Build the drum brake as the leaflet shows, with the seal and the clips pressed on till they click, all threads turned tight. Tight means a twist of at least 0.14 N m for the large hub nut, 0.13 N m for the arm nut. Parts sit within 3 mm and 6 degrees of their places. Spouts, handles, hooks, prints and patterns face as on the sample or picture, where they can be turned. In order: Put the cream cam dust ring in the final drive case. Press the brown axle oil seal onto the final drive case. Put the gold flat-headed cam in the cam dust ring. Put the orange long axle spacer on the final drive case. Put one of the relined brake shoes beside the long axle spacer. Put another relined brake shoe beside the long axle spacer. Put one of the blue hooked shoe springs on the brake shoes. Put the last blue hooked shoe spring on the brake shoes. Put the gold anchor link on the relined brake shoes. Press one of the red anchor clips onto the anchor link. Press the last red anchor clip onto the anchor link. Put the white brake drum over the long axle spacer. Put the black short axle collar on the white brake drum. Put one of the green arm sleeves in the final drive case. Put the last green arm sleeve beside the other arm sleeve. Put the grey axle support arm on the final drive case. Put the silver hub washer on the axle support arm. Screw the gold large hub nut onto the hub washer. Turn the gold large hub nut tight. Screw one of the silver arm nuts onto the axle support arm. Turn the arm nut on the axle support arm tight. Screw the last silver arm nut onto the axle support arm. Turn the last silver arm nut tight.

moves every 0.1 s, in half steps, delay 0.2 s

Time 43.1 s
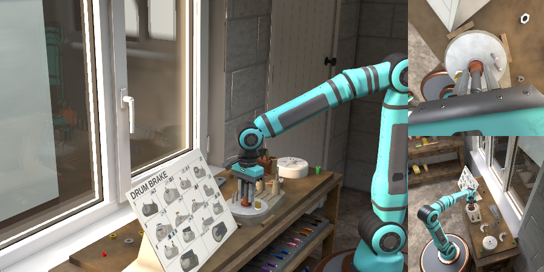C518 R541693667500600500432500573034

R503426500
R503404500
R506392505500502500500
R512396517500506500500
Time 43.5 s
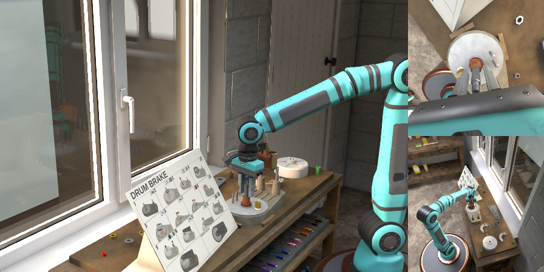C518 R541684667500600500432500573034

R527422550500518500500
R543452583500530500500
R560478614500540500500
R567492628500546500500
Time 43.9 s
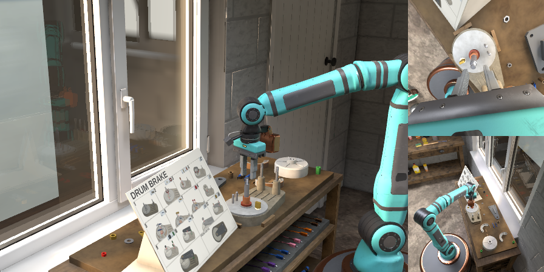C518 R544671673500600500438500578034

R571498634500548500500
R574502635502550501487
R573506634503548499500
R571516630503546499500
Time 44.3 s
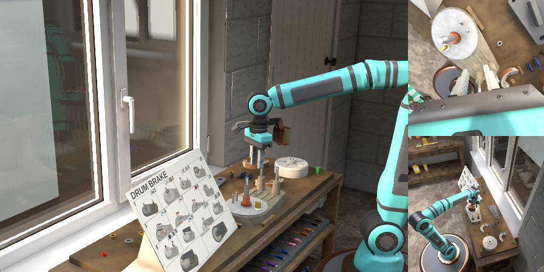C518 R555670693500600499459501591028

R563546617503542499500
R553578602502536499500
R547606587502532500500
R543618577502528500500
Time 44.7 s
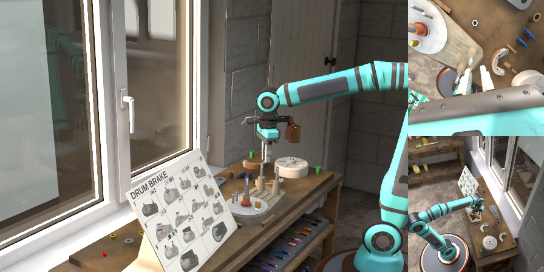C518 R565676712500600499482501598021

R535608564502524500500
R529590549502518498500
R518558531
R511530517500506500500
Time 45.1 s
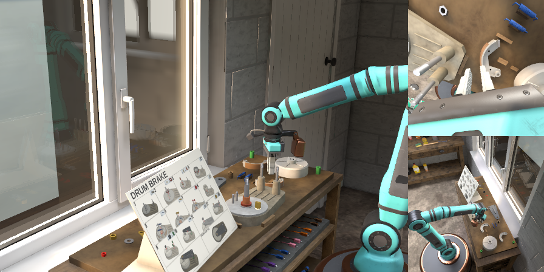C518 R570693723500600500495500600021

hold
hold
hold
hold
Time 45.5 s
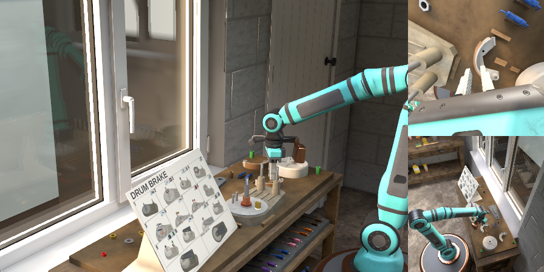C518 R572697726500600500498500600021

hold
hold
hold
R500498498
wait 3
R500506500
R500516498502502500500
R500528498
R500534498
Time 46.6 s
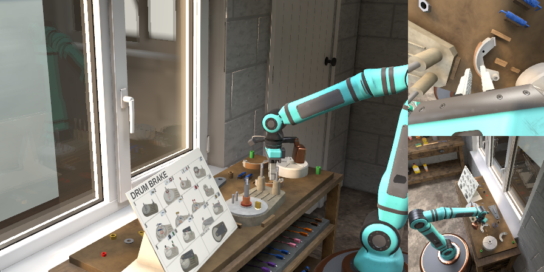C518 R571698726500600500498500600021

R500530498500502500500
R500522500
hold
hold
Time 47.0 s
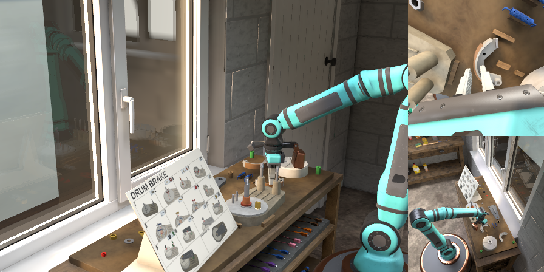C518 R571703725500600500499500600021

hold
R500498498500500500479
hold
hold
